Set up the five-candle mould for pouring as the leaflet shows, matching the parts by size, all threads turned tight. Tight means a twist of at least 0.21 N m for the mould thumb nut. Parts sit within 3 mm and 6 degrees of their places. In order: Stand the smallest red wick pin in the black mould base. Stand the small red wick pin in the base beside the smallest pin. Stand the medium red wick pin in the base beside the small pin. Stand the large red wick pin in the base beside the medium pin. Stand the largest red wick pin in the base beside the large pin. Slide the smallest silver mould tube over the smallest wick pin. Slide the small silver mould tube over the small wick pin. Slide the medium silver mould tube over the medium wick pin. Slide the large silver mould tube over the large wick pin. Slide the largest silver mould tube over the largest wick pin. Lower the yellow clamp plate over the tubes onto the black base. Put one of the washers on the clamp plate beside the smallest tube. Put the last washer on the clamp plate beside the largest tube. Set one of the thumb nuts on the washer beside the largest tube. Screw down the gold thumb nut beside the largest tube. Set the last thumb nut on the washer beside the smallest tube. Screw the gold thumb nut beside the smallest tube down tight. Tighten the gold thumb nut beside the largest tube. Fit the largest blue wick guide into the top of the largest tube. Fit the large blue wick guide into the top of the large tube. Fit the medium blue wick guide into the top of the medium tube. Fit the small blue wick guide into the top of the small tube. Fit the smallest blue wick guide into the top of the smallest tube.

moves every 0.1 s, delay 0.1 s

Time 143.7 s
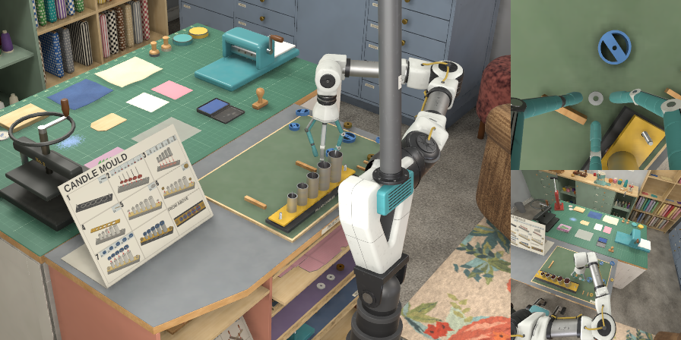C533 R558835792500600500578500437041t500473699i523514700m477513700e647764789

R500516499t500501500i499499500m501499500
R500510498t500505499i493496498m507496498
Rt500502500i498499500m502499500
Rt500503499i496498499m504498499
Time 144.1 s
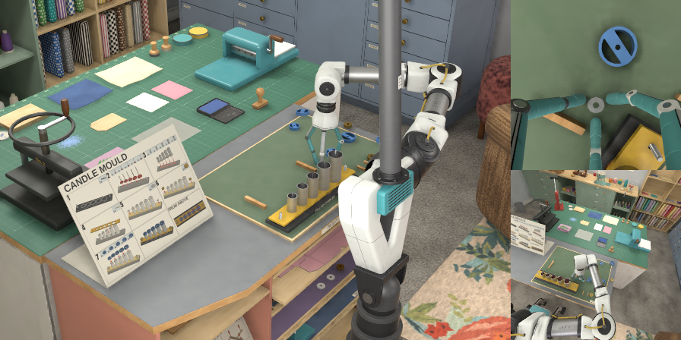C533 R558842792500600500578500437030t500479699i519510699m482510699e647766789

Rt500499501i501501501m498501501
Ri501501501m497502501
Rt500501501i499500501m501500501
Rt500504500i497498500m503498500
Rt500505500i496498500m504498500
Rt500505500i496498500m505497500
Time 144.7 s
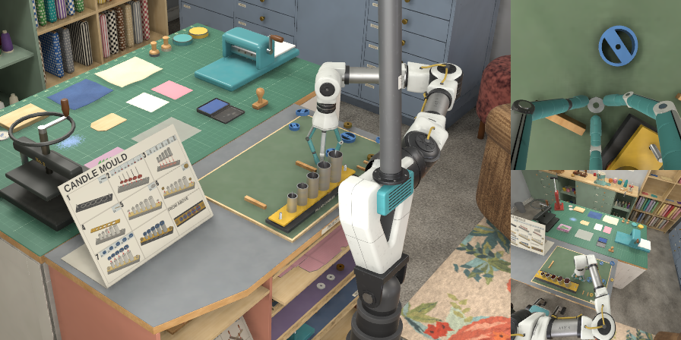C533 R558842792500600500578500437022t500484699i515508699m484509700e647766789

Rt500505500i496498500
Rt500505500i496498500m505497500
Rt500505500i496498500m506497499
Rt500501500i496497500m505497500
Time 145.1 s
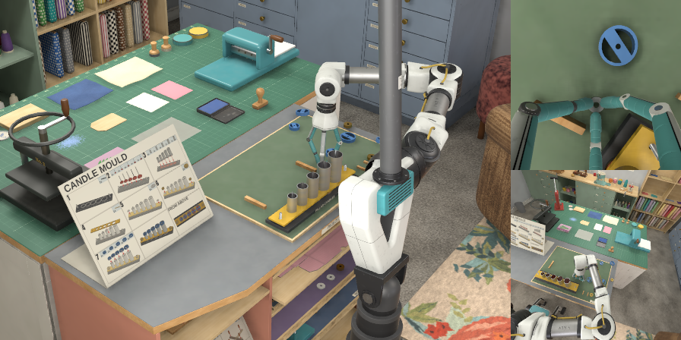C533 R558842792500600500578500437012t500490700i511507700m489506700e647766789

Rt500499500i500499500m505497500
Rt500503499i497497499m503498499
Rt500508497i491495496m508496496
Rt500509497i490494496m509495496
hold
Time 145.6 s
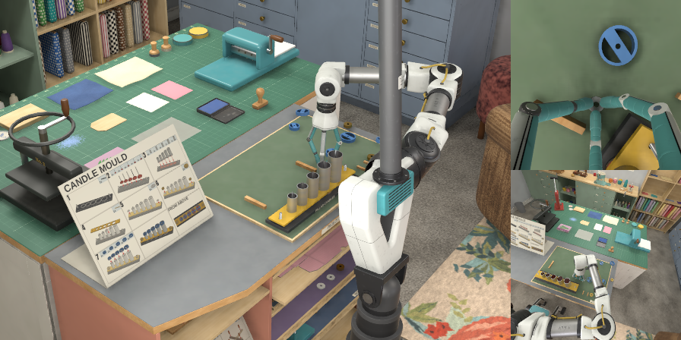C533 R558842792500600500578500437011t500489700i511507700m490505700e647766789

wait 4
R501498499
R501494499
R500481499
R499465497500501500500
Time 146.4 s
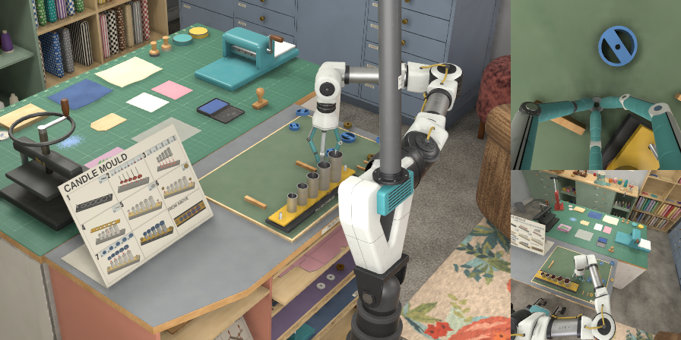C533 R558842792500600500578500437011t500490699i511507700m490506700e647766789

R496450492501502500500
R493444483e492481500
R487447470500503500500
R481457458500503499500
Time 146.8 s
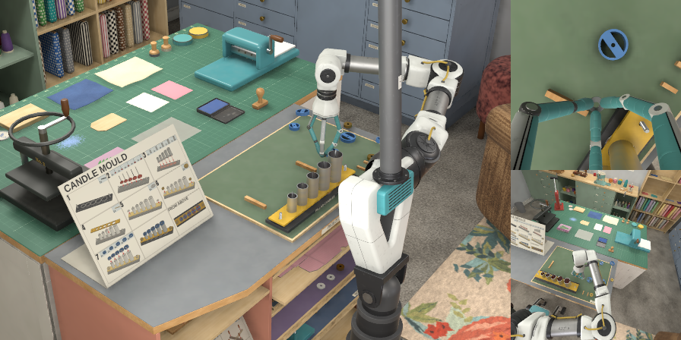C533 R557827790500600500577500436011t500490699i511507700m490506700e645762789

R477470447500503499500
R474481442500503499500
R473487439499503500500e465476503
R473490438499503500500
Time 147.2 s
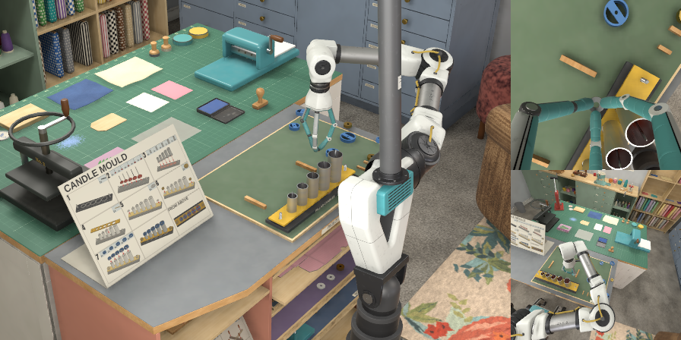C533 R550815774500600501574500433011t500490699i511507700m490506700e635753791

R473490438499503500500
R473491438
R473491439499503501500e453476494
R473491438500503501500e451473490
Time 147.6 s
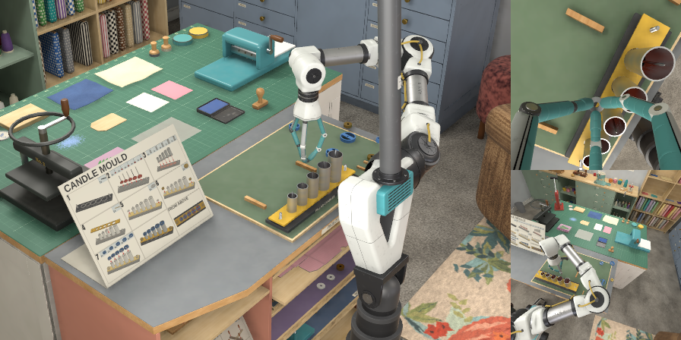C533 R540812753501600500572500430011t500490699i511507700m490506700e619743791

R474490438500503501500e449473486
R473492438499503500500e447475483
R473498439499503500500
R475508442499503500500
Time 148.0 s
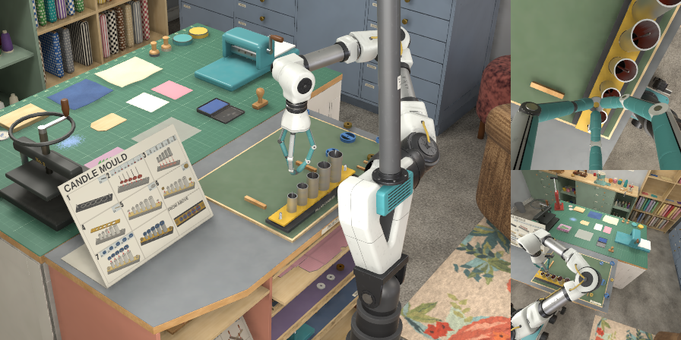C533 R530809732500600501569500428011t500490699i511507700m490506700e599733786

R479526452499503501500
R485542464499503501500
R492547479
R497543490e482515501
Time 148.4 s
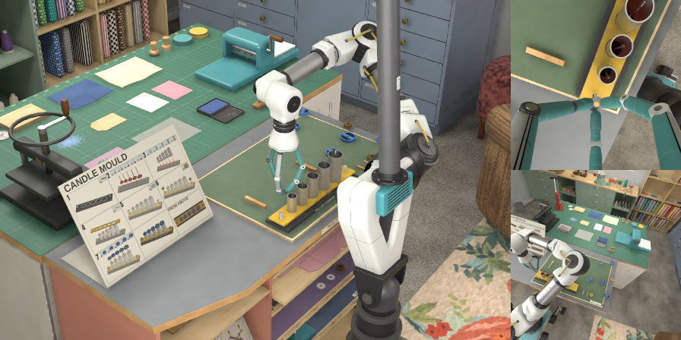C533 R522817715501600500566500425011t500490699i511507700m490506700e580730779

R500527496500501500500
hold
hold
R500500499500500501500
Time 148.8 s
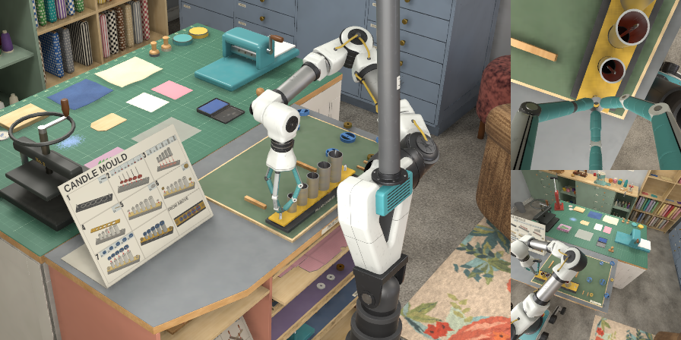C533 R521828712501600500565500424011t500490699i511507700m490506700e575733779

hold
hold
R500500498
R500502497
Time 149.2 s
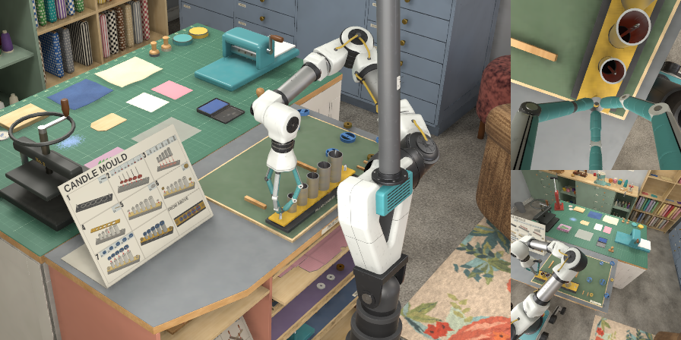C533 R521828713500600500565500424011t500490699i511507700m490506700e575733779

R500504497
R500506498
R500509498
R500512499
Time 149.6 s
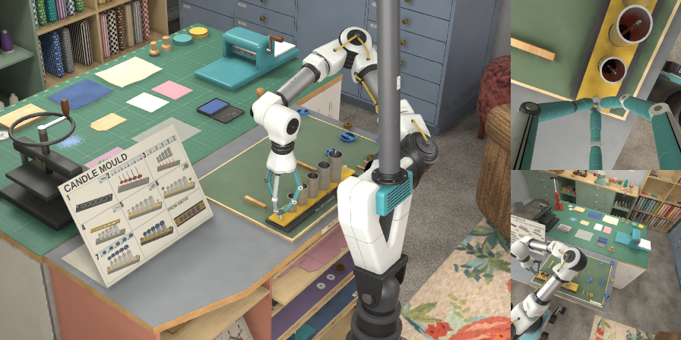C533 R521830712500600500565500424011t500490699i511507700m490506700e574734779

R500512499
R500511499
hold
hold
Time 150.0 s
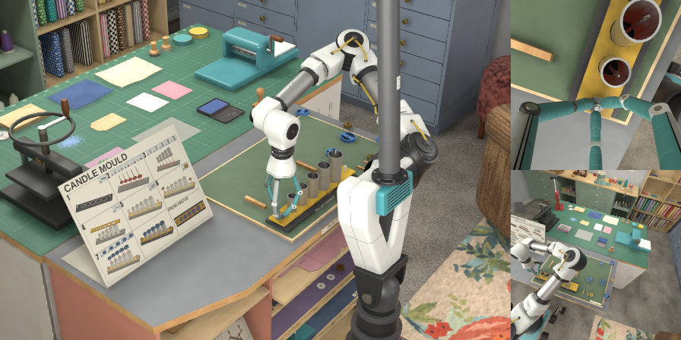C533 R521834712500600500565500424011t500490699i511507700m490506700e573736779

R500500499500500500500
hold
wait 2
Rt500502499i496497498m504498498
Rt500491500i506502499m494504499
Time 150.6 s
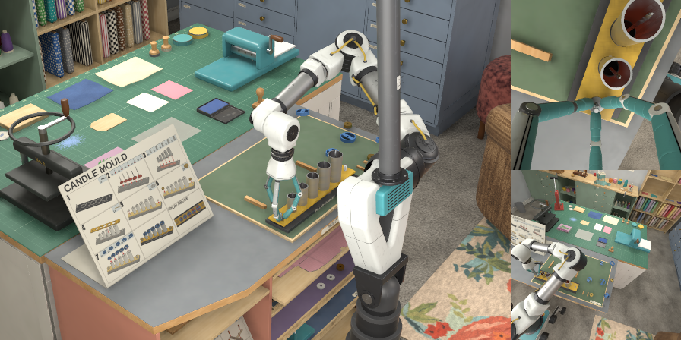C533 R521835712500600500565500424011t500490699i511507700m490506700e572736780

R500496498t500484500i512506500m487508500
R500484498499501500500t500485501i513507501m486508501
R500468499499501501500t500492500
R501452499498502502500
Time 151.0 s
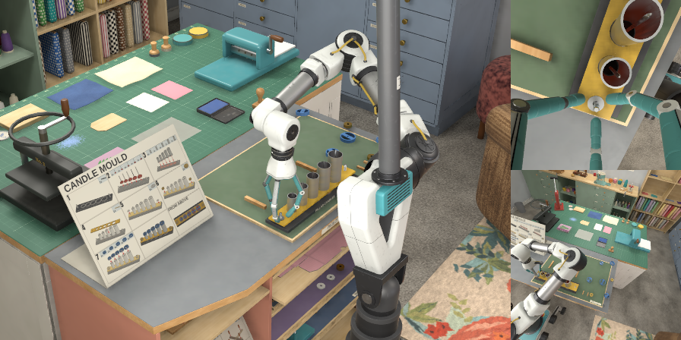C533 R521834712500600500565500424037t500475700i521512700m479512699e573736780

R501441500497503503500e532481503
R503436502496504503500
R506436506495504503500
R514443516495504503500
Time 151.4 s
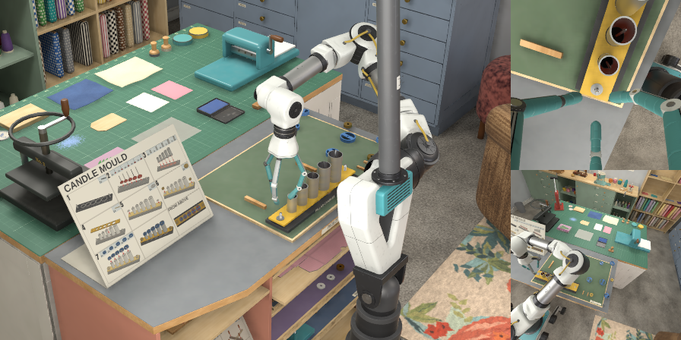C533 R521815713497600496563499422043t500472699i524514700m476514700e582730780

R522454529495504504500
R531472541495504503500
R536488548495504503500e575530521
R538501552495504503500
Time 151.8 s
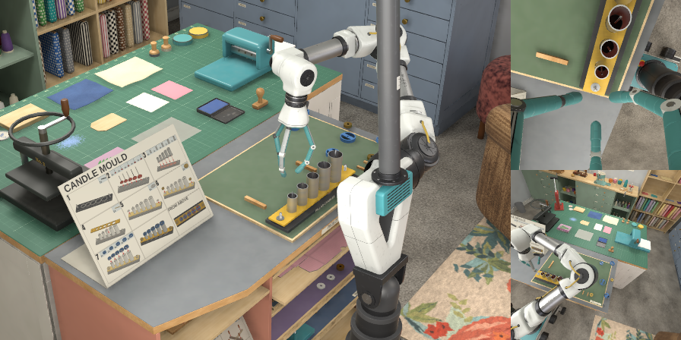C533 R528798721492599490559497419043t500472699i524514700m476514700e601731785

R539506552496504503500
R540508552496504503500
R539508551496504502500
R539508551496504502500
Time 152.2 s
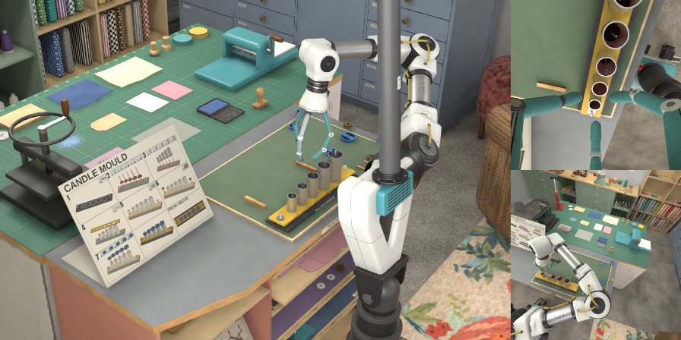C533 R541800739487598485555494417043t500472699i524514700m476514700e628745790

R538507551496504502500
R539507552496504502500
R539507552496504502500
R539508552495504502500
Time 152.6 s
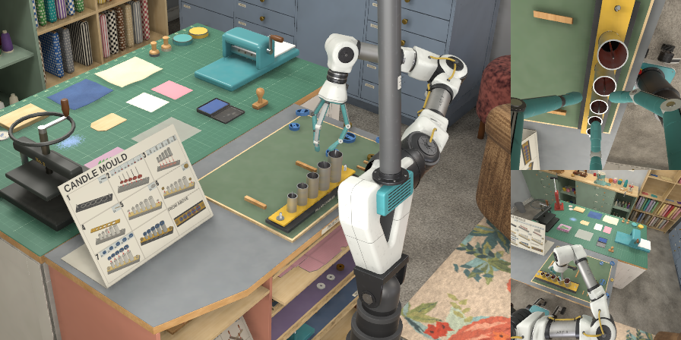C533 R554802757482596479551491415043t500472699i524514700m476514700e649761787

R539508552495504502500
R539508552495504502500
R539508552496504502500
R539507552496504502500
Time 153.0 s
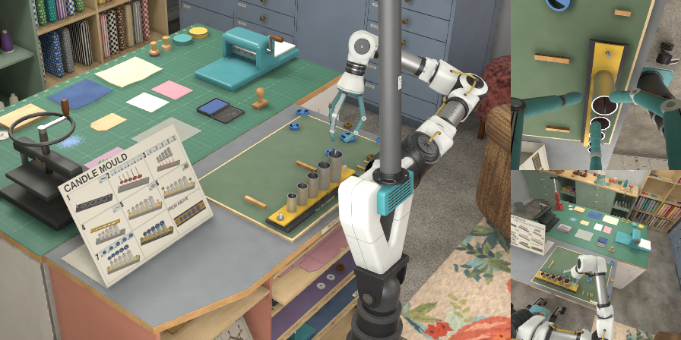C533 R568805776478594474548487413043t500472699i524514700m476514700e664772781

R538508551496504502500
R537513550495504502500
R534520546495504502500
R524535532495504502500
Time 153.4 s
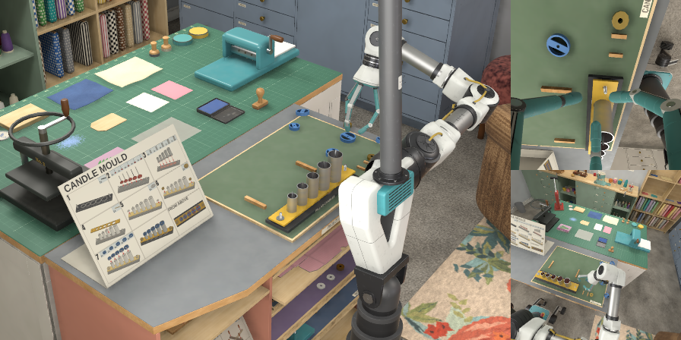C533 R581809794474591469544482412043t500472699i524514700m476514700e671777776

R511547516496504502500
R499549500497503502500
R493541491497503502500
R493524490
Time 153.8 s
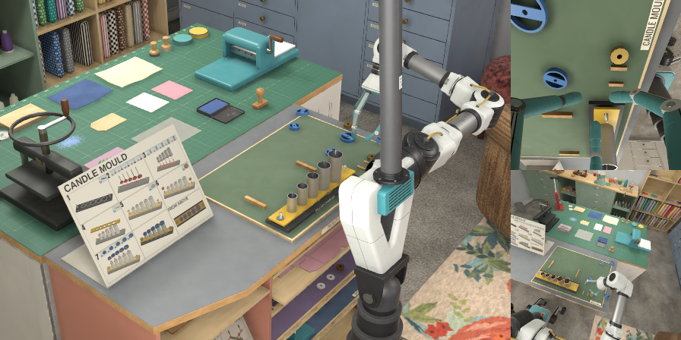C533 R586823802470588464541478411043t500472699i524514700m476514700e675780772

R496510494
hold
hold
hold
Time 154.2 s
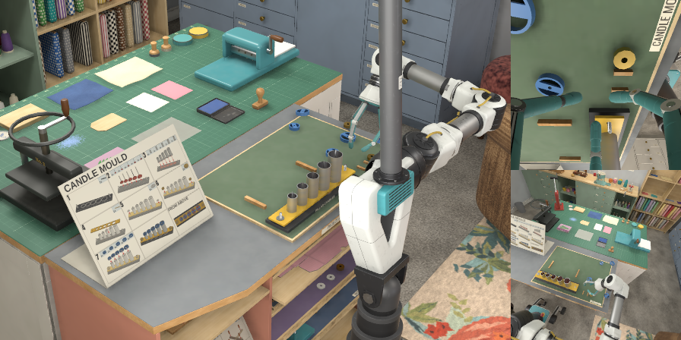C533 R585829800469587463539477411043t500472699i524514700m476514700e676780771

B499498500
B495489500
B489475500
B483462501
